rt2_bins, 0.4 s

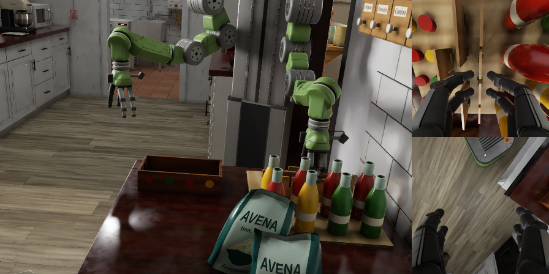R 418 -350 165, 0 0 -100, 49 87 0, 126, tips 18 -74 147, 18 74 147, -18 74 147, -18 -74 147. L 433 387 94, 0 1 -100, 90 44 1, 23, tips 18 19 147, 18 -19 146, -18 -19 146, -18 19 146. Base. Camera 1609 632 604, -84 -43 -33, -48 88 6

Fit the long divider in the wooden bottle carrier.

0 128 128 128 128 128 128 0 128 128 128 128 128 128 128 128 128 128 128 128 128 128 115 128 128 128 239 128 122 128 128 134 128 128 134 128 128 122 128 128 128 128
